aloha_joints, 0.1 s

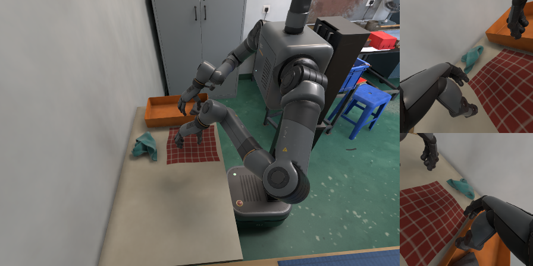R joints 15 47 -48 136 17 -80 52, 435 -88 135, -6 -1 -100, 95 29 -6, 61, tips 17 8 123, 27 85 125, 6 85 124, -16 85 121. L joints 23 66 -59 140 15 -74 74, 438 132 133, -1 1 -100, -99 11 1, 60, tips 17 -8 123, 27 -85 125, 6 -85 124, -16 -85 121. Torso joints 712. Base. Camera 376 719 780, 2 -70 -71, -100 2 -4
[0.405, 1.143, -1.033, 2.439, 0.255, -1.291, 1.296, 0.63, 0.017, -0.008, 0.123, 0.027, -0.085, 0.125, 0.006, -0.085, 0.124, -0.016, -0.085, 0.121, 0.261, 0.829, -0.843, 2.379, 0.291, -1.404, 0.901, 0.63, 0.017, 0.008, 0.123, 0.027, 0.085, 0.125, 0.006, 0.085, 0.124, -0.016, 0.085, 0.121, 0.712, 0.000, 0.000, 0.000]

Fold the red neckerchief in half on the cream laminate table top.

[0.380, 1.090, -1.088, 2.379, 0.162, -1.272, 1.328, 0.63, 0.017, -0.008, 0.123, 0.027, -0.084, 0.125, 0.006, -0.085, 0.125, -0.016, -0.085, 0.121, 0.238, 0.749, -0.935, 2.294, 0.094, -1.387, 1.013, 0.63, 0.017, 0.008, 0.123, 0.027, 0.085, 0.125, 0.006, 0.086, 0.125, -0.016, 0.085, 0.121, 0.712, 0.000, 0.000, 0.000]
